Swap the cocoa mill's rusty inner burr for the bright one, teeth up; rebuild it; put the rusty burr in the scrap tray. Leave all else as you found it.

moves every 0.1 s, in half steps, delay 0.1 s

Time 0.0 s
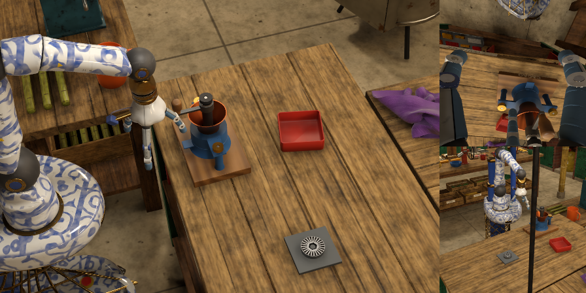C547 R439825560499600500506500600142t500418647i571541647m429541647e364739541

hold
R500494500
R500480500e500482500
R500464500e500464500
R500456500e500454500
R500458500e500456500
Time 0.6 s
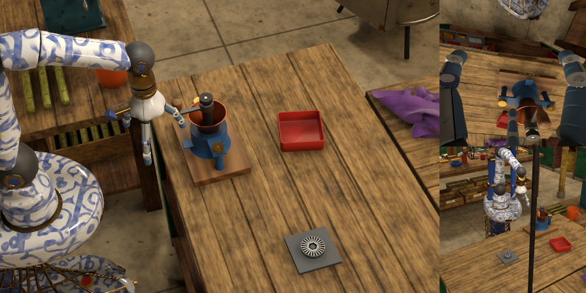C547 R439820560499600500506500600142t500418647i571541647m429541647e363736541

R500468500e502462500
hold
R500496500
hold
hold
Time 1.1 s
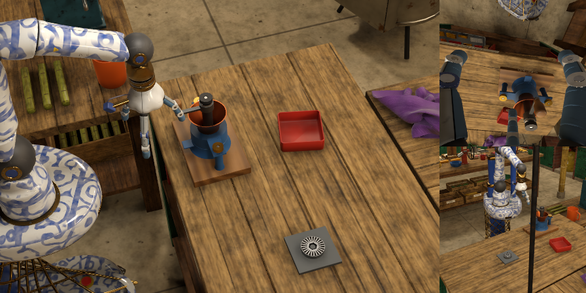C547 R439814560499600500506500600142t500418647i571541647m429541647e364729541

hold
R500480500
R500460500
R498452499
R500456498
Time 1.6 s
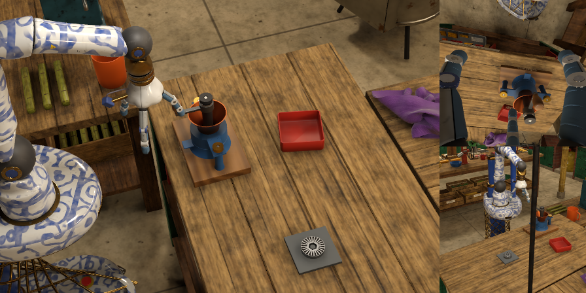C547 R439809560499600500506500600142t500418647i571541647m429541647e363729541

R500472500
hold
hold
hold
B502499504
B510495516
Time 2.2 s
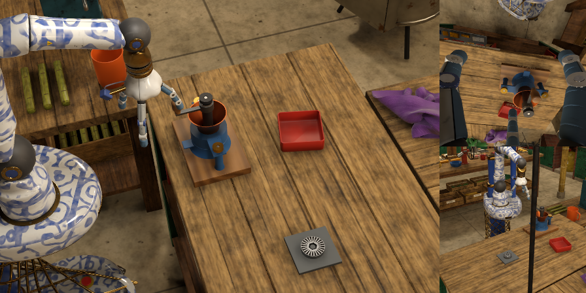C547 R439804560499600500506500600142t500418647i571541647m429541647e361729541

B520490534
B530486550
B537484561
B541483567
B541483567
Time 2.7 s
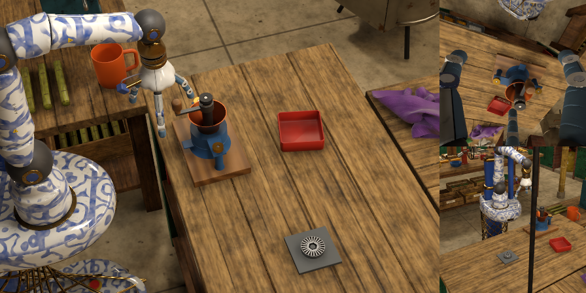C547 R448804568499600500490500600142t500418647i571541647m429541647e373729537

B538484561
B531486551
B522490536
B511495518
hold
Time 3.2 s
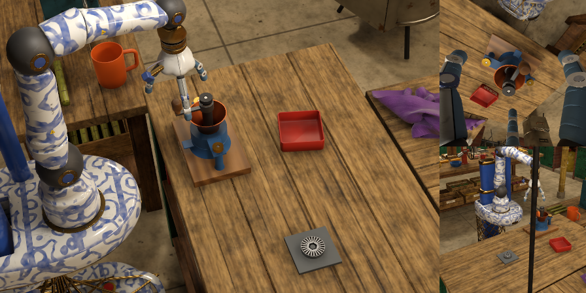C547 R458804580499600499472500596142t500418647i571541647m429541647e390729536

hold
hold
hold
hold
hold
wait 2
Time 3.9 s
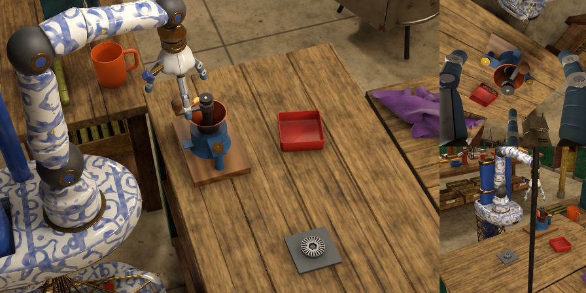C547 R458804580499600499472500596142t500418647i571541647m429541647e391729536

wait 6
R500496500500514500500t500501500i499500500m501500500
R502492501500530500500t500507500i494497500m506497500
R505490505500542500500t500512500i490494500m510494500
R508492506500546500500t500511500i491494500m509494500
R510496508500552500500t500508499i491495499m509495499
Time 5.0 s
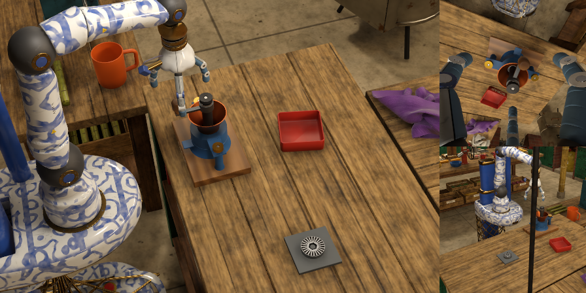C547 R458803580499600499495501600128t500428647i562536647m438536647e392729536

R511502510500556500500t500506500i491495500m509495500
R511504510500562500500t500505500i490495500m510495500
R511502510500568500500t500506500i490494500m510494500
R510504508502576500500t500507500i490494500m510494500
R510506508502582500500t500508500i490494500m510494500
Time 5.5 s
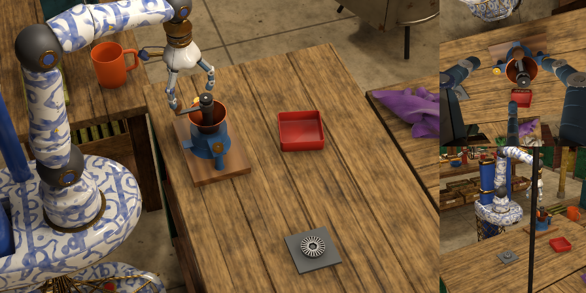C547 R461803583499600499550501587099t500438647i548528647m452528647e395729538

R510504508500588500500t500508500i490494498m510494498
R510504508500594500500t500508500i490494494m510494494
R508506508500600500500t500508500i490494490m510494490
R508506506500604500500t500508500i489494488m511494488
R508506508500606500500t500511494i496498494m504498494
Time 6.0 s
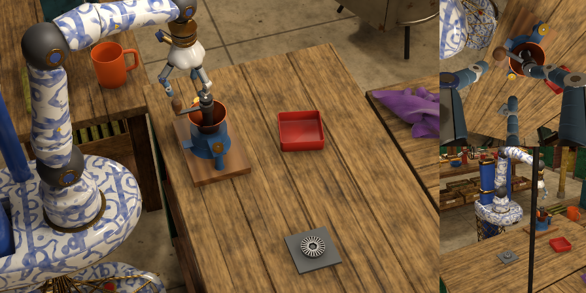C547 R464805585499600499598501520065t500451647i531518639m469518639e398729540

R510506508502608500500t500512490i497498496m503498496
R510508508501608498500t500511488i498499498m502499498
R510508508500606500500t500512493i497498497m503498497
R508506508500602500500t500513497i484491491m516491491
R508506506502598500500t500498501i499500500m501500500
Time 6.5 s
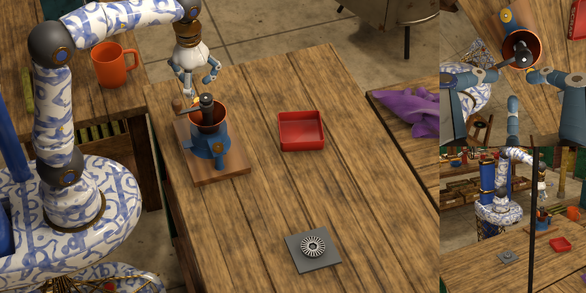C547 R466807587499600499571500430042t500470634i525514632m475514632e400730541

R508506506502592500500t500497498
R508508506500588500500t500499498i503502502m497502502
R508508508500580500500t500501498i504502501m496502501
R508508506500572500500
R510508506500566500500i503501501
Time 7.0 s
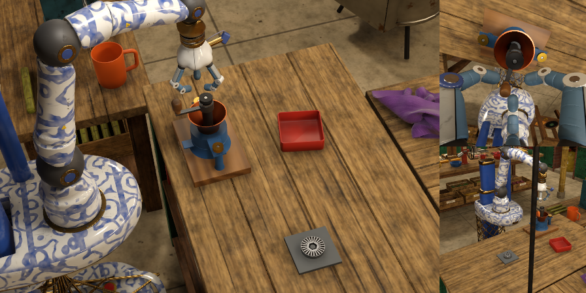C547 R468809589500600500499500400040t500471633i524514632m476514632e403730543

R510508508500560500500m499500501
R508508508502554500500
R508508506502548500500
R507508504500542500500
R505508505500536500500
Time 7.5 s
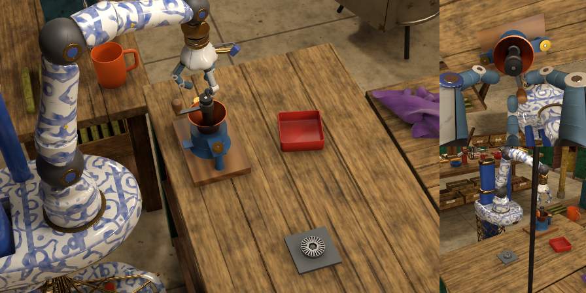C547 R471811591500600500451500413043t500470632i526515632m474515633e405731545

R503504503500522500500
hold
R500500500
hold
R500502498
R503512497500500498500
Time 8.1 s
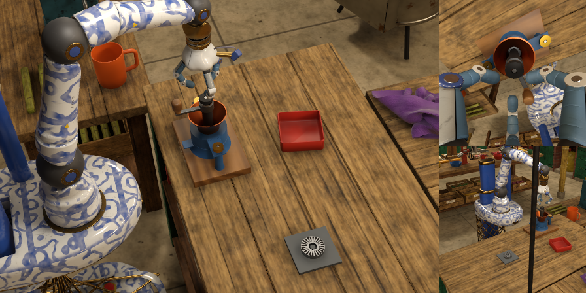C547 R471812591500600500440500420043t500470632i526515632m474515633e406731546

R507526494500502498500
R505538495
R503544497t500504500i498499500m503499500
R502538500t500506500i496498500m504498500
R500526500m504498500
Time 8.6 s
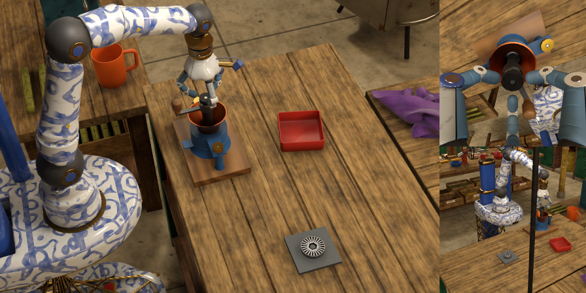C547 R472821590500600500439500421040t500473632i525514632m476514633e408732547

R500512500t500504500i496498500m504497500
Rt500498500i496498500m504498500
Rt500499499i499499499m502499499
Rt500503498i495497497m506497496
R500500500500492500500t500508496i490494494m510494493
R500500500500450500500t500508496i489494493m511493492
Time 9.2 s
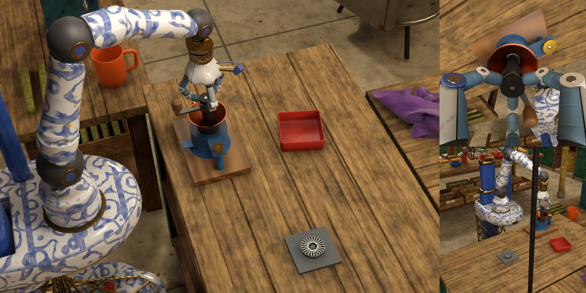C547 R472823590500600500439500421032t500475632i521512632m480512632e409732548

R500498500500406500500m511494493
R500498500500384500500
R500498500500378498500m511495494
R500498500498378499500
R500498498498376499500
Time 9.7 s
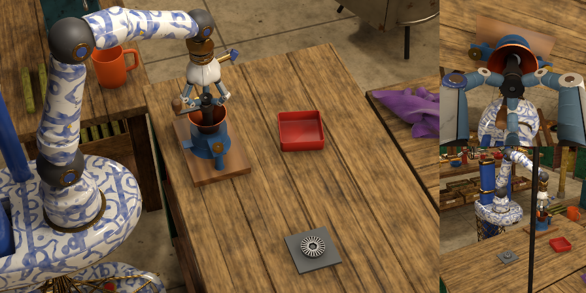C547 R472823590500600500513500401029t500477631i519511631m480511631e409732547

R500498498498376500500
R500498498500378500500
R500498498500378500500
R500498498500378498500
R500498498498378499500
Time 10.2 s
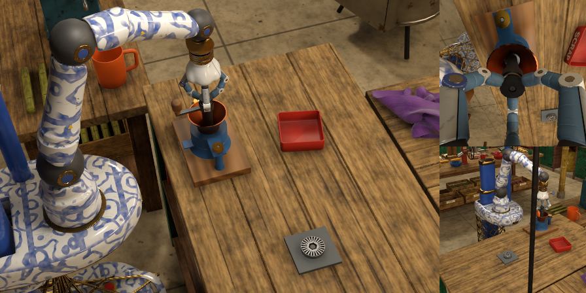C547 R472823590500600500595500469029t500477631i520511631m481511631e410732545

R500498498498376499500
R500498498498376500500
R500498498500378500500
R500498498500378500500
R500498498500378498500
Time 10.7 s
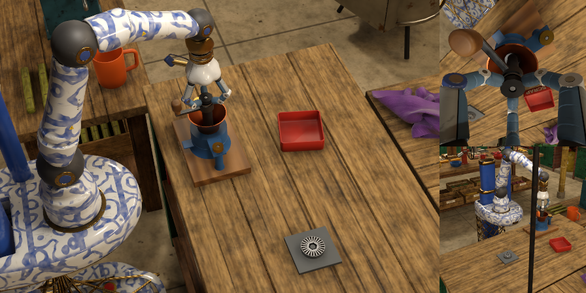C547 R472823590500600500569500572029t500477631i520511631m481511631e411732544

R502498500498376499500
R502498500498376499500
R502498500500378500500
R500498500500378500500
R500498500500378500500
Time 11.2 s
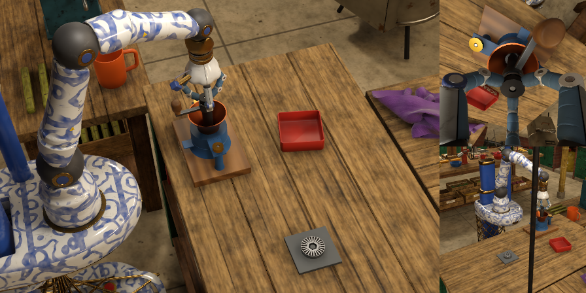C547 R472823590500600500465500594029t500477631i520511631m481511632e412733543

R500498500500376498500t500504498i492496496m508496495
R502498500500378498500t500502499i497499499m503499499
R500498500498394499500t500499500i501500500m500501500
R500498500500476500500t500499500i501500500m499501500
R500498500500566500500t500498500i502500500
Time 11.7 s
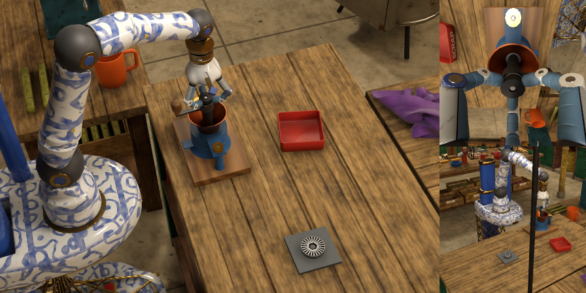C547 R472823590500600500401500514031t500477631i520512631m480512632e413733541

R500500500500612500500t500498500i502501500m498501500
R500500500502622501500t500497500i502502500m497501500
R500500498502624501500m497501499
R500500498500624502500t500498500m498501500
R500500502500622502500t500498501i501501500
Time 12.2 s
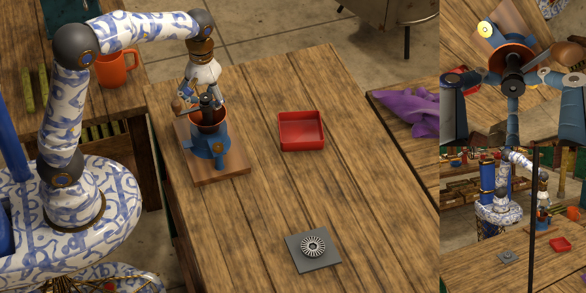C547 R472823590500600500447500585038t500473631i523513632m477514632e412732542

R500500500500622500500
R500500500500622500500t500499501i501501501
R500500500502622500500
R500500500502622501500
R500498500502622501500i501500500m499500500
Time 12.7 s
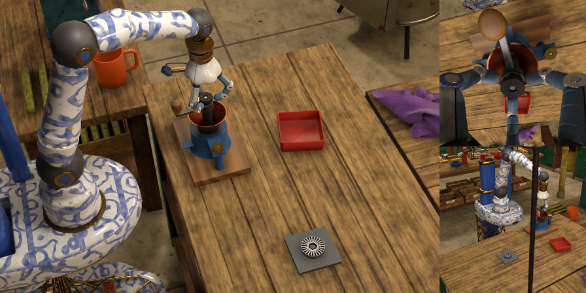C547 R472823590501600500553500585041t500471632i524515632m476514632e411732544

R500498500500622502500
R500500500500622500500
R500500500502622500500
R500500500502624500500
R500498498502624501500
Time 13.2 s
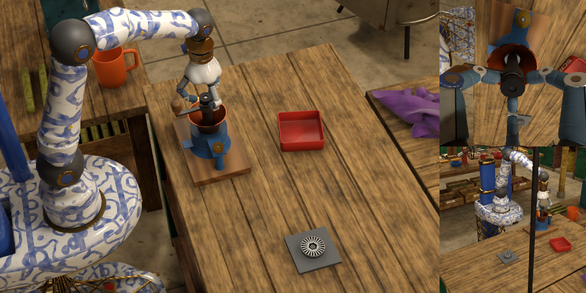C547 R472823590500600500599500489042t500471632i525515632m475514632e410732546

R500498500500622502500
R500500500500622500500
R500500500500622500500t500503500i498499500m502499500
R500500500502622500500t500505500i496498500m504498500
R500500500502622500500t500505500i496498500
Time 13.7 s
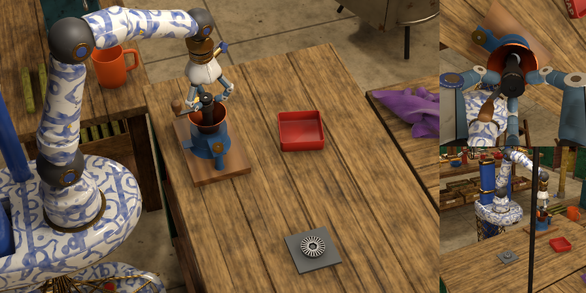C547 R472823590500600500533500406041t500472632i525514632m475514632e409732547

R500500500502622501500t500504500i496498500m504498500
R500498498500606502500t500499500i499500500m501500500
R500498500500522500500t500501498i495497497m504498497
R500500500500432498500t500505496i491495494m509494494
R500500500500388498500t500508496i489493493m512493493
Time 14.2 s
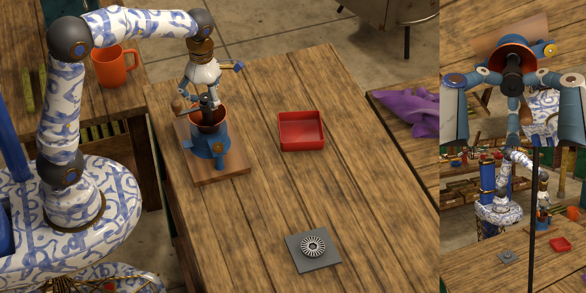C547 R472823590500600500453500412033t500475632i520512632m479513632e408732548

R500498500498378499500m510494495
R500498500498378499500t500508497i490492494m511494495
R500498500498376500500
R500498500498376500500
R500498500500378500500t500508496
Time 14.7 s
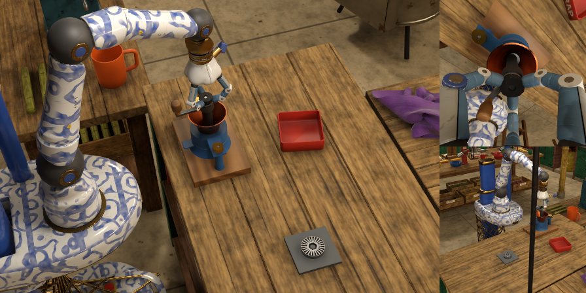C547 R472823590500600500555500416028t500477631i518512631m481511631e409732547

R500498500500378500500
R498500500500378498500
R498500500498378499500
R498498500498378499500
R500498500498376500500
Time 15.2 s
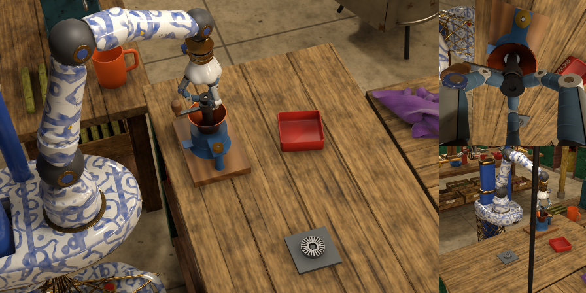C547 R472823590500600500599500513028t500477631i518512632m481511632e410732545

R498500499500376500500
R500500498500378500500
R500498498500378498500
R500500498498378499500
R500500498498378499500
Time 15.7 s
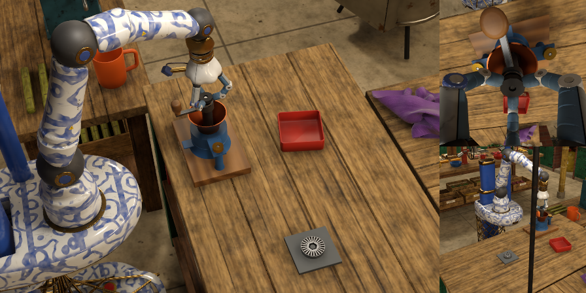C547 R472822590500600500531500595028t500478631i518512632m481511632e411732544

R500500498498378500500i491491493m511494493
R500500498500376500500
R500498498500376500500
R500498498500378498500t500506497i493493495m508495495
R501500498498378499500t500502499i497498499m503498499e509502487
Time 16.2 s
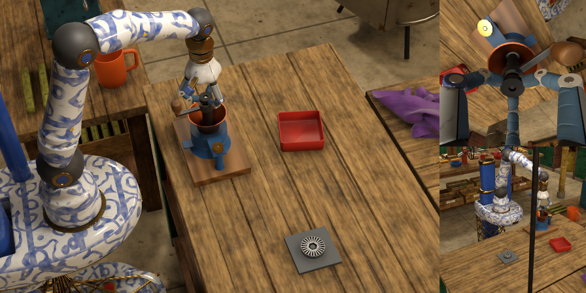C547 R472822590500600500428500569028t500477631i518512631m481512632e412733543

R501500498498386499500t500499500i500501500m499500500
R501500498500426500500t500499500i501501500m499501500
Rt500498500i502500500m499501500
Rt500498500i502500500m499501500
Rt500496500i504501500m498502500
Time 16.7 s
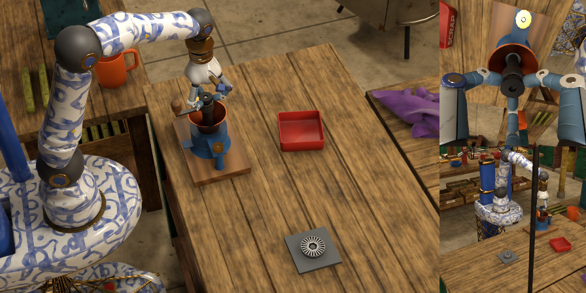C547 R472822590500600500400500499033t500476632i520514632m479512632e413733541

R500498500500500500500m497502500
hold
R500500500500514500500i502500500
R500500500500560500500m499500500
R500500500500602500500t500499501
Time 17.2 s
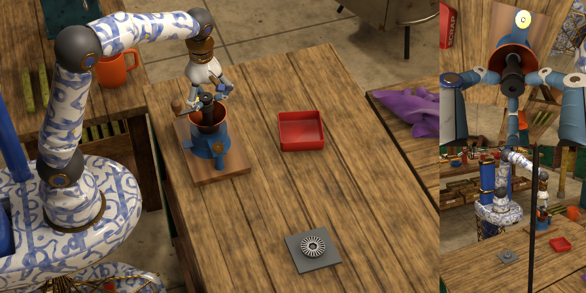C547 R472822590500600500400500503040t500472632i524515632m476515632e413733541

R500500500502620501500i501500501
R500500500502622501500
R500498500500622502500
R500498500500622500500
R500500500500622500500
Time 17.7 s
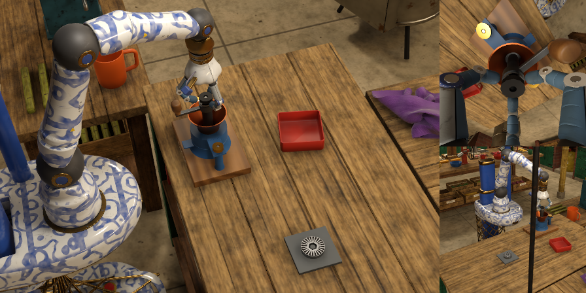C547 R472822590500600500451500587042t500471633i525515633m475514632e412733542

R500500500502622501500
R500500500502622501500
R500500500500622500500
R500500500500624500500
R500500500502624501500
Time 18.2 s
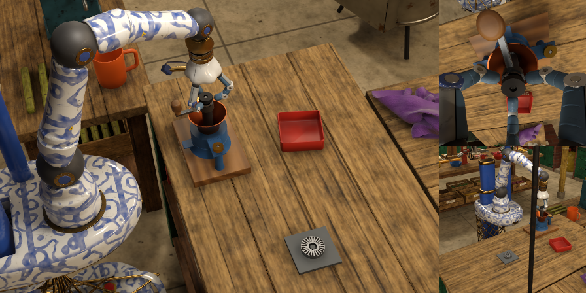C547 R472822590500600500557500582042t500471633i525515633m475514632e411732544

R500500498502622501500
R500498500502622500500
R500498500500622500500
R500500500500622502500
R500500500502622501500
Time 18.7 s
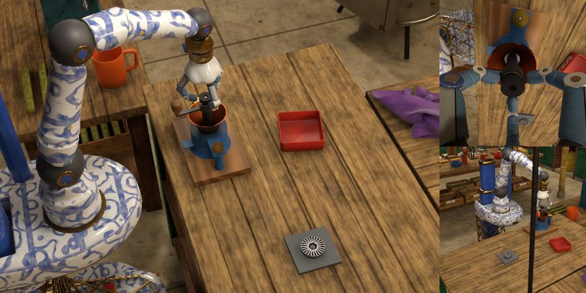C547 R472822590500600500599500484042t500471633i525515633m475514632e410732545

R500500500502622500500
R500498500500622500500
R500500500500622500500t500505500i496498500m503498500
R500500500502624500500t500506500i495497500m504498500
R500500498502622500500m504498500
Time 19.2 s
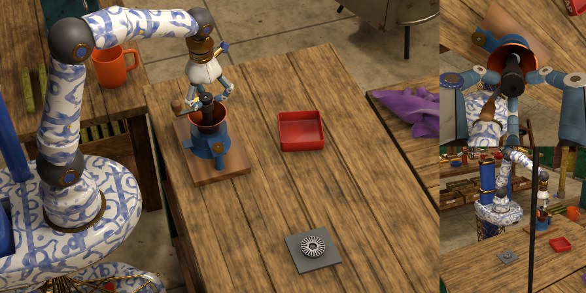C547 R472822590500600500529500404040t500472633i524514633m476514632e409732547

R500498500502622501500t500503500i496498500m504498500
R500500500500592502500t500499499i499499499m501499499
R500500500500504500500t500503497i494496496m505496496
R500500498500422498500t500507496i489494493m509494494
R500498500500384498500t500508496i489494493m510494494
